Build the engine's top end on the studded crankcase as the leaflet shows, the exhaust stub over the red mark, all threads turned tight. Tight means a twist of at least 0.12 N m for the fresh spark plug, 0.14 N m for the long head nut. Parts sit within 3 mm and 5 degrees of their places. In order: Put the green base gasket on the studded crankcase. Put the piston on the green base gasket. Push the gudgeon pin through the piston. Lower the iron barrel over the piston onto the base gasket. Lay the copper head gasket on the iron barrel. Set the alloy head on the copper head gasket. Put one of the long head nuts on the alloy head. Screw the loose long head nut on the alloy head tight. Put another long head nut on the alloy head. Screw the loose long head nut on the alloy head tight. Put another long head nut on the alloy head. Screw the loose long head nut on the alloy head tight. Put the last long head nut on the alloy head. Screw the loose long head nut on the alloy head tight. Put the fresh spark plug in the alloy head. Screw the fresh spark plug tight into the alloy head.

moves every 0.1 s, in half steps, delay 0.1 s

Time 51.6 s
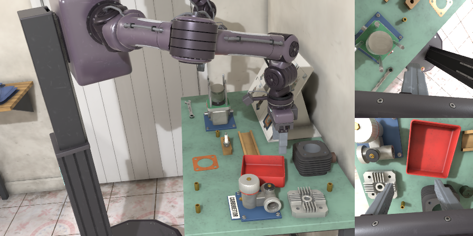C528 R555655481500600500501500600068e499558441 L506632584482592465422465447000e460552652

L512500504470546483500
L514500505469546478500
L514498505469546475500
L514498508468546472500
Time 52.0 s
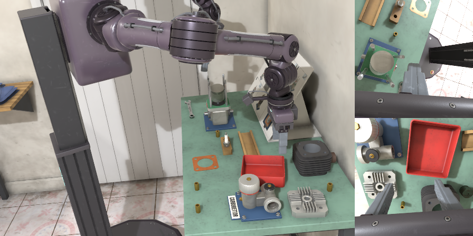C528 R555655481500600500501500600068e499558441 L510632584480585451406470486000e458553653

L516498512466546468500
L517496515466546465500e498514503
L515496516467546461500e498516503
L517494517467544456500e496512505
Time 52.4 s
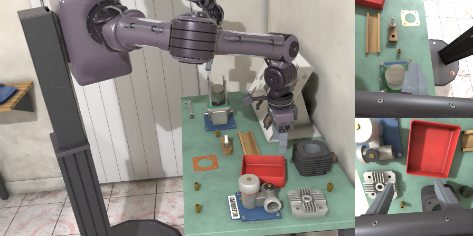C528 R555655481500600500501500600068e499558441 L514632587481576438403496525000e457556655

L517494520469542455500e498510503
L515496523470540453500e498510506
L514494525470540449500e496512505
L514492528470538446500e495510504
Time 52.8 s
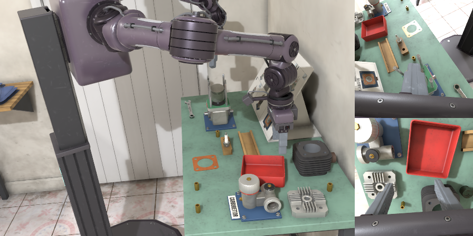C528 R555655481500600500501500600068e499558441 L519631591484566427421536550000e455558657

L513494529473536446500e498510503
L512494534474534444500e497510500
L510492534475534442500e500508503
L507494535476532441500e499510504
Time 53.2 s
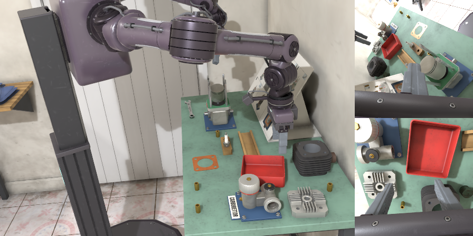C528 R555655481500600500501500600068e499558441 L522630598488556418460573555000e453560659

L507492535479530440500e499510502
L505492538481528441500e502510501
L505494538481526441500e502510501
L502494538482524440500e498510503
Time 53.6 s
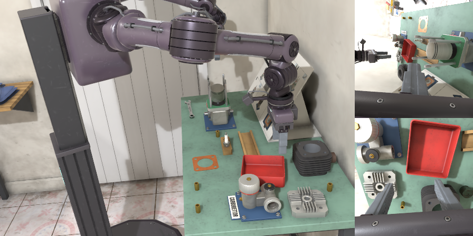C528 R555655481500600500501500600068e499558441 L524628607493545411515589544000e452561660

L497494538484522441500e496512505
L497494538487520443500e499510502
L496494536487520446500e501510498
L494492535489518447500e502510497
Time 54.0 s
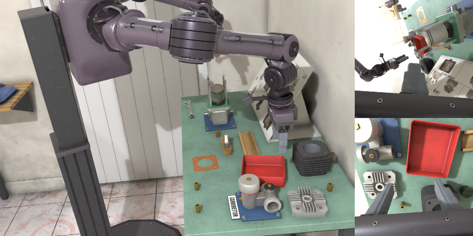C528 R555655481500600500501500600068e499558441 L525627614496539408553579531000e450563661

L494494535490516449500e499508502
L494494532491516451500e500506500
L489496532491516454500e501508498
L490496530492512457500e500510500
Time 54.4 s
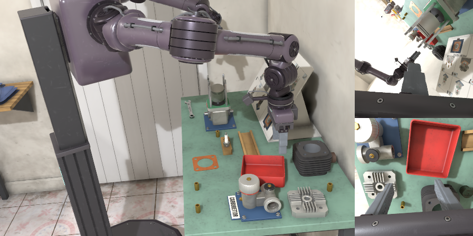C528 R555655481500600500501500600068e499558441 L524626622498533406582554517000e448564663

L490496527492510460500e501512498
L490496525494510464500e505508496
L491496523495510466500
L492494521495510469500
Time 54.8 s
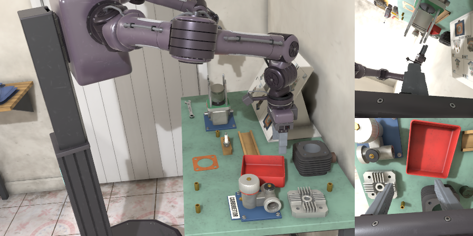C528 R555655481500600500501500600068e499558441 L522626628499529404596528508000e447565663

L491496519497508473500
L491498516498506476500
L491498513497504480500e508508496
L492498511499504484500
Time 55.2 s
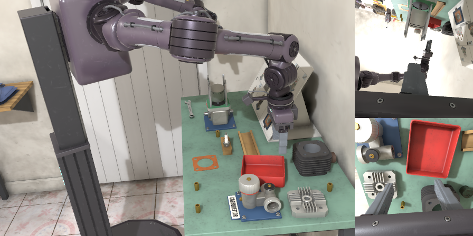C528 R555655481500600500501500600068e499558441 L521625632499527404600508502000e446566664

L495496506498502489500
L495496504499502492500
hold
hold
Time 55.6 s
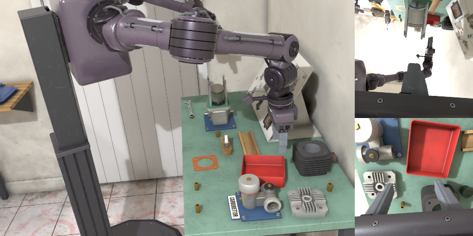C528 R555655481500600500501500600068e499558441 L521625633500526403600500500000e446566664

R502486504500516500540 L495502489
R508476506500536500540 L496512475
R519480511500556500540 L497542463
R527490517500572500540 L497574453
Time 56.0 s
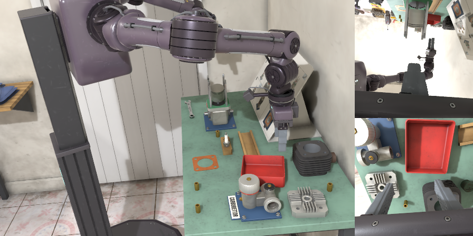C528 R556652482500600500520500598073e500557443 L520627629500526403600500500000e446568664

R530500520498580499530e532492531 L498596449
R530504520498584499500e532492534 L497604446
R529506518500586500500 L496602445
R525506516501586498500 L494594446
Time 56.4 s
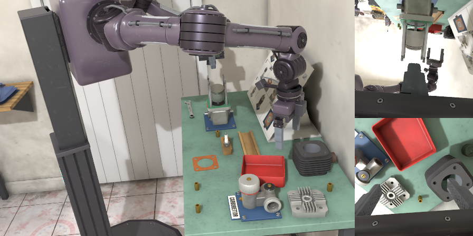C528 R564653486500600500573500568110e506557449 L521649618499526403600500499000e451582657

R524506515501588498500 L495578449
R524508515500588500500 L495558452
R525510516500586500500 L497532453
R524510515500586500500e526506536 L496510458
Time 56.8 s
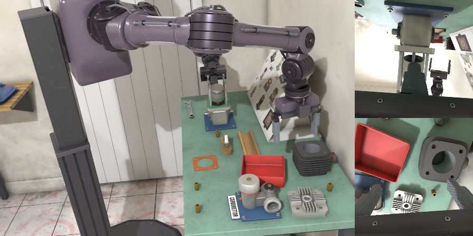C528 R570655489500600500600500508110e511559454 L520665606499526403600500499000e453591651

R524510515500586500500 L496498475
R524510515498586499500
R523514516500586500500
R523514516501586498500
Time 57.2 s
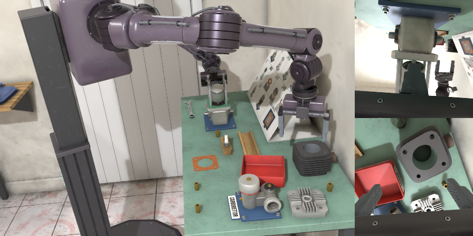C528 R576658492500600500584500446110e515562461 L520665602500526403600500500000e453591651

R524516515501586498500
R524518515500586500500
R521522515500580500500
R518526513498570499500
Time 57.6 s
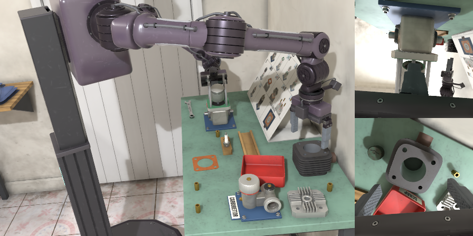C528 R582662496500600500533501406110e518568468 L520665602500526403600500500000e453591651

R510528507498550499500e513520537
R502528504501530498500e511514525
R497516500501514498500e508510516
Re505510511
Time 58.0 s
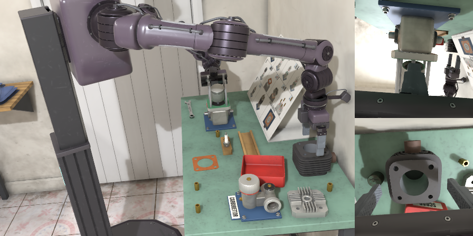C528 R584669497500600500500500400110e520571472 L520665602500526403600500500000e453591652

hold
hold
hold
hold
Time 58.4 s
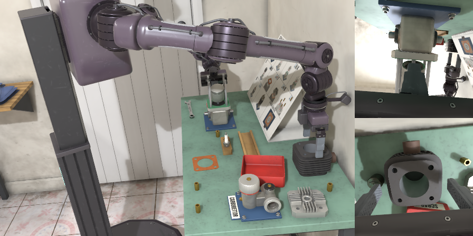C528 R584669497500600500500500400110e520571472 L520665602500526403600500500000e453591652

hold
R496498499
hold
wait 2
R494514501
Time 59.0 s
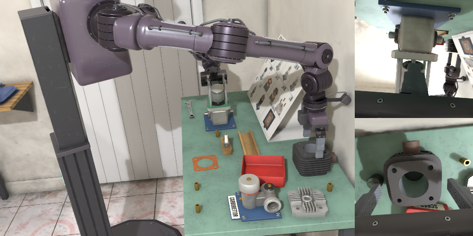C528 R584669497500600500500500400110e519571471 L520665602500526403600500500000e453591652

R493532502
R493536502
R497530500
R497516500
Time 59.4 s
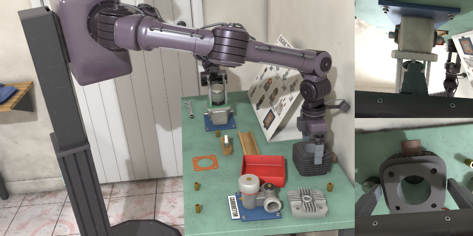C528 R584677497500600500500500400110e520575474 L520665602500526403600500500000e453591652

R494504501
hold
hold
R497496500500502500460 L497490498
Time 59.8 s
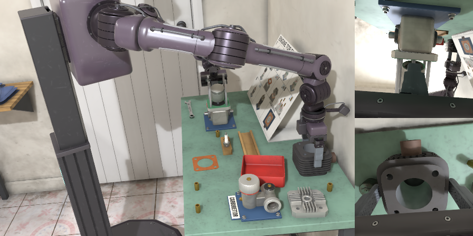C528 R584678497500600500500500400110e520576474 L520665602500526403600500500000e453591652

R497496500500500500460 L498484493
R497496500500500500460 L497484490
L495486486
R494498501500500500460 L496494485
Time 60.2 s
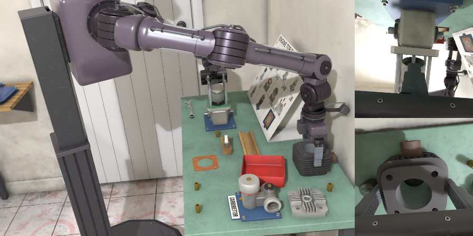C528 R584678497500600500500500400102e520576474 L520662600500526403600500500000e452589653

R494498501500500500490 L498502486
R494498501500500500490 L497504488
R494498501500500500490 L495502489
hold
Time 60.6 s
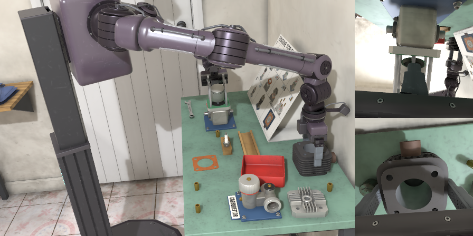C528 R584678497500600500500500400102e520576474 L520663597500526403600500500000e452589653

hold
hold
R494494501
R494472501500496500500
R495442504498490499500
